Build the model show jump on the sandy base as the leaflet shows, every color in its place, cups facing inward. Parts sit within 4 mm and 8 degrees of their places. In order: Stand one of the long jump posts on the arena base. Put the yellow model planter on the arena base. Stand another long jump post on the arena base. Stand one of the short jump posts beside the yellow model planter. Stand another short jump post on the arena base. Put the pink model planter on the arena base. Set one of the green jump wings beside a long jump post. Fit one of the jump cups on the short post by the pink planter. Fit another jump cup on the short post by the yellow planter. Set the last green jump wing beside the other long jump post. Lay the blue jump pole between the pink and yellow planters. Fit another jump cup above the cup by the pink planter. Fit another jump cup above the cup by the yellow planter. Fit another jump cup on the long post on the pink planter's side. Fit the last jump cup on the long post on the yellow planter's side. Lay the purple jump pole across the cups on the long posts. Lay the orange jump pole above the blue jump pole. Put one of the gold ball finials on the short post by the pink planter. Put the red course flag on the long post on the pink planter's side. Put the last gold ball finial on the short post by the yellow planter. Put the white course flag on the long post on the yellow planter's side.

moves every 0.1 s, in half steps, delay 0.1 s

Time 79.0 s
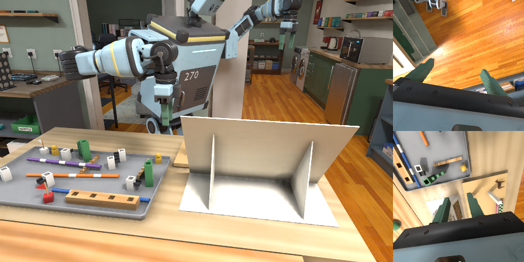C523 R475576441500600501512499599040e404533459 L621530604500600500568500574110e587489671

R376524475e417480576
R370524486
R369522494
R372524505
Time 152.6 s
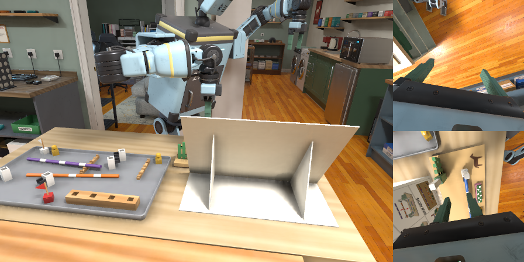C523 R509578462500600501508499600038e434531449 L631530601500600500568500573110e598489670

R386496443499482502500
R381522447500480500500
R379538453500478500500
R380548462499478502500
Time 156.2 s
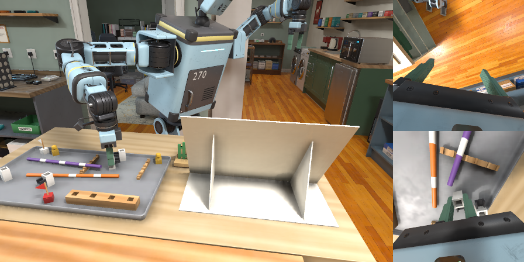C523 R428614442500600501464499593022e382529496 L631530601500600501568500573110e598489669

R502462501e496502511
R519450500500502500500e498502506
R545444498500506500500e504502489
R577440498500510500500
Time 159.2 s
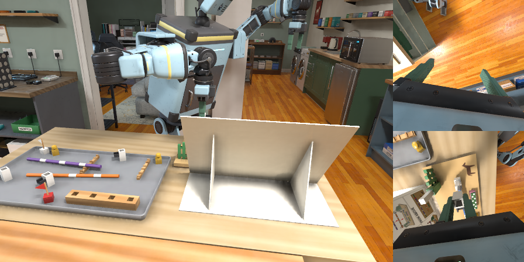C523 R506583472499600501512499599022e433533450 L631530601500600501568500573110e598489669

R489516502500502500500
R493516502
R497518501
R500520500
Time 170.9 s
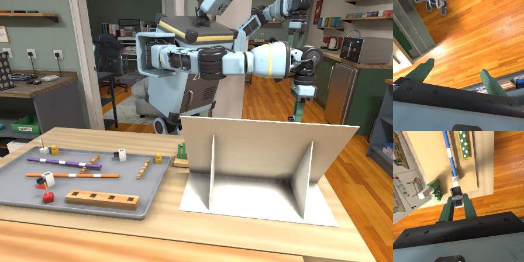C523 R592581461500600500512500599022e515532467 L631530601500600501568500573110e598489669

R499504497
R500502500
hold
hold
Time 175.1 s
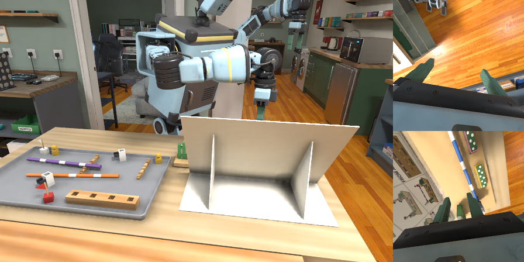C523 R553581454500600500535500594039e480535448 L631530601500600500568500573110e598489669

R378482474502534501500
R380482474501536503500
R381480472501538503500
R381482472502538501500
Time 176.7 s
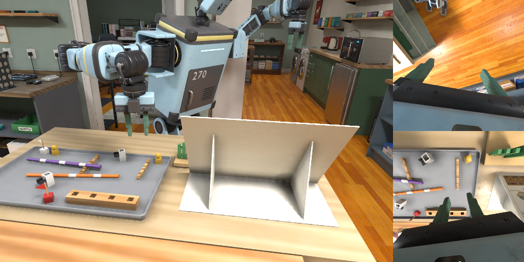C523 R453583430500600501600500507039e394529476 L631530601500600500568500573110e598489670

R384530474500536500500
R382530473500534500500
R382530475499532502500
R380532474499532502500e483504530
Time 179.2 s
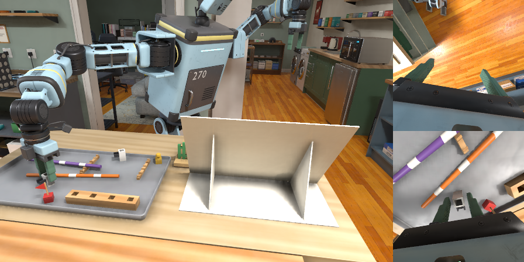C523 R387613415501600501587500450039e386531487 L631530601500600501568500573110e598489670

hold
R500500500500500500461
hold
hold
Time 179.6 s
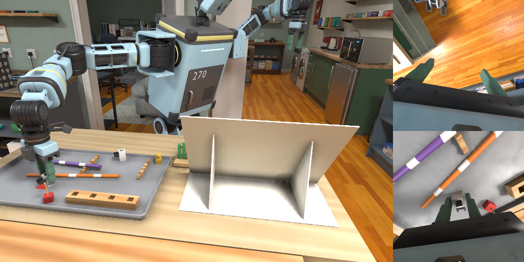C523 R387614415501600501587500450026e387531487 L631530601500600501568500573110e598489670

hold
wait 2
R500484500
R504466501
R519454506500494500500
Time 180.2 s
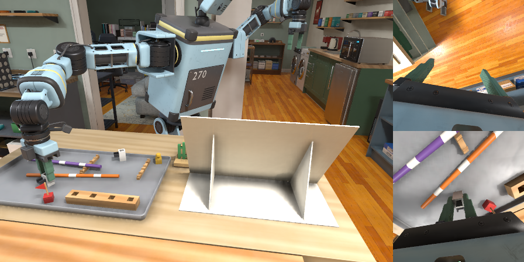C523 R387613415501600501587500450022e386531488 L631530601500600501568500573110e598489670

R540452512500488500500
R568456519500478500500
R590460526500468500500e492492518
R600462528500460500500e496494511
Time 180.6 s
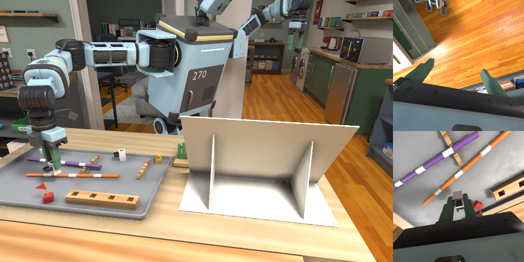C523 R395603418500600500591500458022e384528492 L631530601500600501568500573110e598489670

R601462526501456498500e499496502
R600464528503454499500e502498494
R599464527501450498500e507500485
R597468526500448500500e508500484
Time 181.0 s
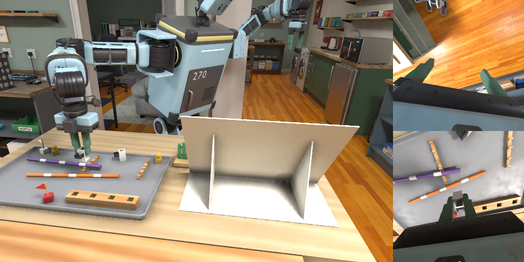C523 R417595424500600500599500489022e384527493 L631529601500600500568500573110e598489670

R595466526500448500500e513502475
R593464525500448500500e517502470
R593466525502446501500e521506463
R593466525503446499500
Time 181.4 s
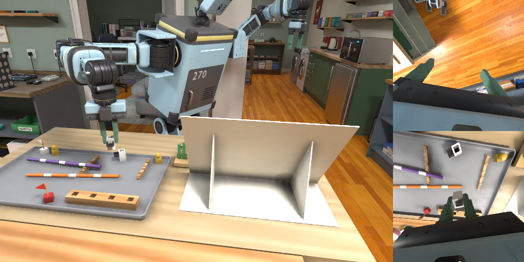C523 R434588429500600500597500523022e386527488 L631530601500600501568500573110e598489669

R593464525503446499500
R592466527500446500500
R592466527500448500500
R595464526500448500500
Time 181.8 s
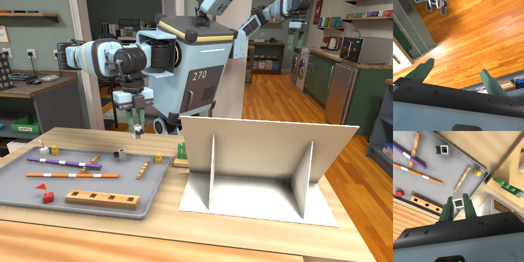C523 R454580435500600501580500559022e392528478 L631530601500600501568500573110e598489669

R597464526500448500500
R599466527500450500500
R600466528501452498500
R602470528501456498500
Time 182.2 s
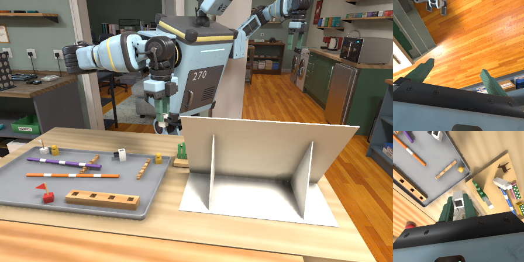C523 R477572442499600500547500588022e405530465 L631530601500600501568500573110e598489669

R604476529500460500500e594500441
R593488525500468500500e587494454
R577498522500474500500
R548518514500484500500
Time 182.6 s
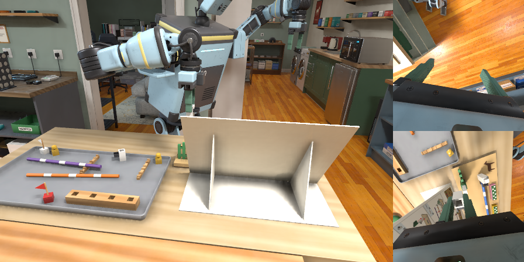C523 R498567448499600500519500598022e424530453 L631530601500600501568500573110e598489670

R521530505
R504526501
R500512500
R500504500
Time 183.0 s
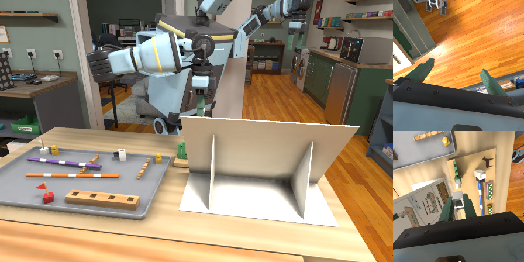C523 R505571450499600500512500599022e430532451 L631530601500600501568500573110e598489670

hold
hold
hold
hold
R493500502
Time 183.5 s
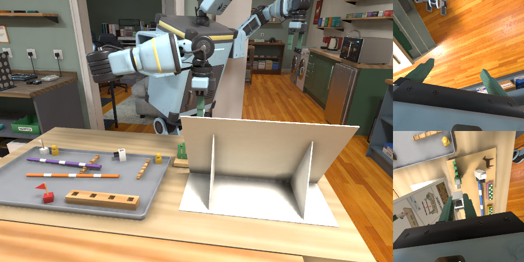C523 R505572450499600500512500599022e429532451 L631530601500600501568500573110e598489670

R486502504502498501500
R482508504
R482514504
R489518502
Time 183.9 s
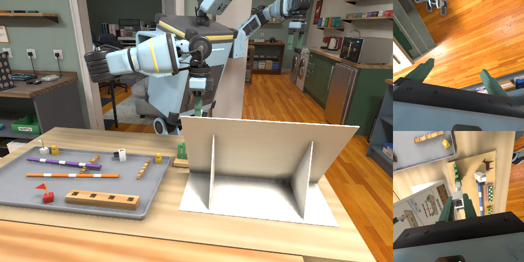C523 R502573451499600501512499599022e427532452 L631530601500600501568500573110e598489670

R493518502
R497518501
R500518500
R500512500
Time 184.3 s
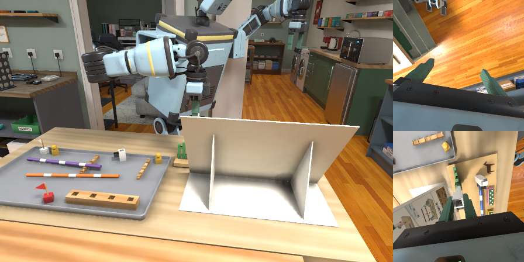C523 R501576451499600501512499599022e425533453 L631530601500600501568500573110e598489670

hold
hold
R500520500
R500542500
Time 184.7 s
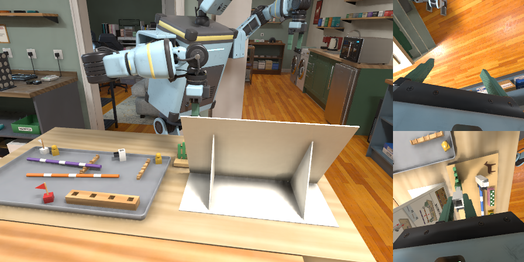C523 R501578451499600501512499599022e425533453 L631530601500600501568500573110e598489670

R500552500
R500550500
R500534500
R500516500
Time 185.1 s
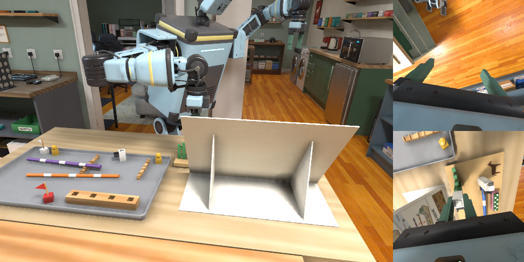C523 R501588451499600501512499599022e424535453 L631530601500600501568500573110e598489670

hold
hold
hold
R498500499500500500517
hold
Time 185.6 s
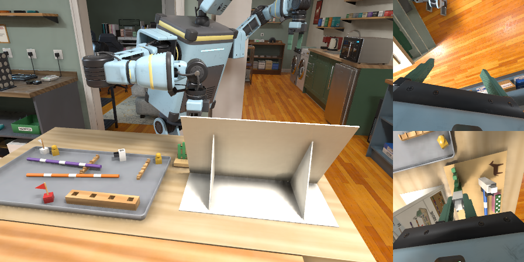C523 R501590451499600501512499599022e424536453 L631530601500600501568500573110e598489670

R500500500
hold
hold
hold
R500482500
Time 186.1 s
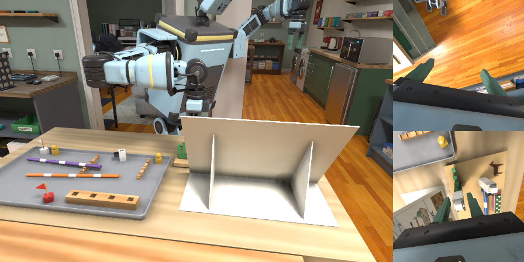C523 R501590451499600501512499599039e424536453 L631530601500600501568500573110e598489670

R498462499
R494446498
R483444494500498500500
R459454484500494500500
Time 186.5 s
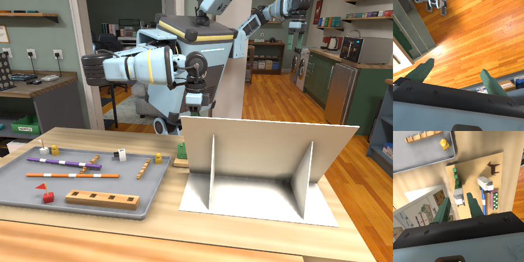C523 R500583451499600501512499599039e423534453 L631530601500600501568500573110e598489670

R432474475500488500500
R406502472500482500500
R390528475500478500500
R383542484500474500500e409486577
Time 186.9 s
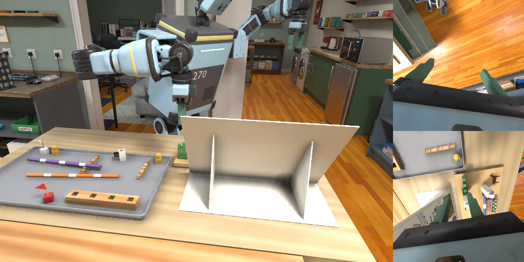C523 R487577446500600501503499600039e411531460 L631530601500600501568500573110e598489670

R384548494500472500500e417486584
R385548508500472500500e423484590
R387548521500472500500e429480596
R389548534500472500500e438478602
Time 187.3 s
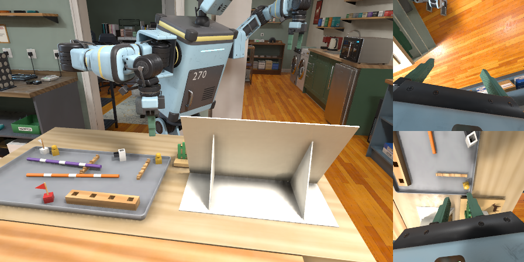C523 R462587445500600501483499599039e393528478 L631530601500600500568500573110e598489670

R393548542500476500500e448476603
R407544544500480500500e462480593
R425542540499486502500e472484575
R456542525499492502500
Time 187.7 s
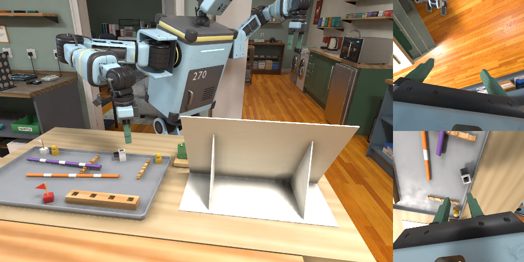C523 R439597453501600501466499594039e381523499 L631530601500600500568500573110e598489670

R482540511
R495528503
R500512500
R500504500
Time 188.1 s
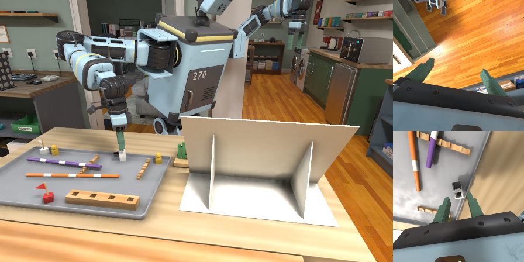C523 R433605456500600501463499593039e380522504 L631530601500600501568500573110e598489670

hold
hold
hold
hold
R498514499
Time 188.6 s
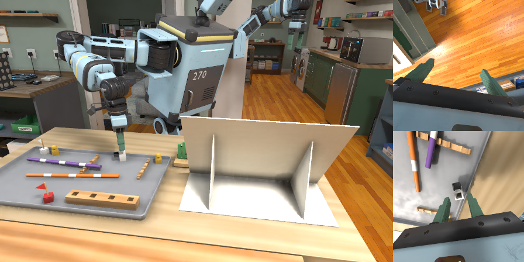C523 R433606456500600501463499593039e380522504 L631530601500600501568500573110e598489670

R498528499
R498536499
R500532500e501510490
R499522502
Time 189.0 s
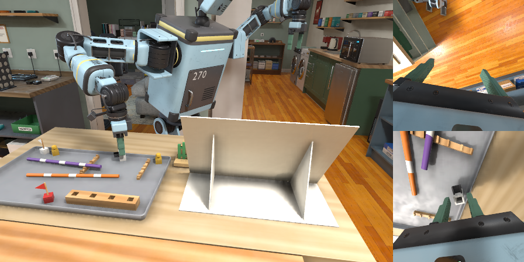C523 R433612456500600501463499593039e381522502 L631530601500600501568500573110e598489670

R500510500
hold
hold
R500500500500500500461
hold
